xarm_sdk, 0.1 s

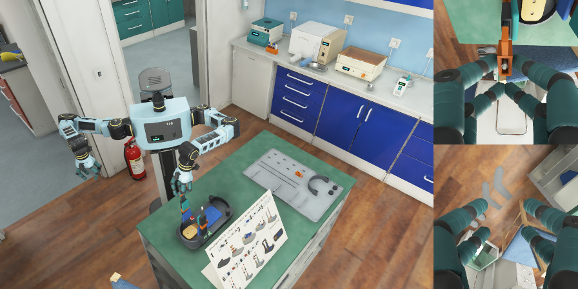R 253 -401 233, 0 0 -100, 26 97 0, 37, tips 19 -27 132, 19 27 131, -19 27 131, -19 -27 131. L 533 10 295, 15 -30 -94, 86 51 -2, 9, tips 19 12 131, 19 -13 131, -19 -6 130, -19 5 130. Base. Camera 1357 -38 1314, -72 20 -67, 27 96 -1
right.set_servo_cartesian([252.7, -401.4, 233.4, 179.9, 0.1, 165.1])
right.set_gripper_position(282)
right.move_thumb(18.6, -26.6, 131.5)
right.move_index(18.6, 26.6, 130.9)
right.move_middle(-18.6, 26.7, 131.2)
right.move_ring(-18.6, -26.8, 131.3)
left.set_servo_cartesian([532.9, 9.6, 294.8, -178.7, 19.3, 120.8])
left.set_gripper_position(66)
left.move_thumb(18.5, 11.6, 130.7)
left.move_index(18.6, -13.3, 130.9)
left.move_middle(-18.6, -6.3, 130.2)
left.move_ring(-18.6, 4.8, 130.4)
base.move(0.0, 0.0, 0.0)

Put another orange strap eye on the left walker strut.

right.set_gripper_position(283)
right.move_index(18.6, 26.7, 130.8)
right.move_middle(-18.6, 26.8, 131.2)
right.move_ring(-18.6, -26.8, 131.2)
left.set_servo_cartesian([532.7, 9.8, 291.9, -178.5, 19.3, 120.9])
left.set_gripper_position(0)
left.move_thumb(18.5, 1.9, 126.6)
left.move_index(18.6, 5.0, 122.4)
left.move_middle(-18.6, 7.9, 122.6)
left.move_ring(-18.6, -9.5, 122.6)
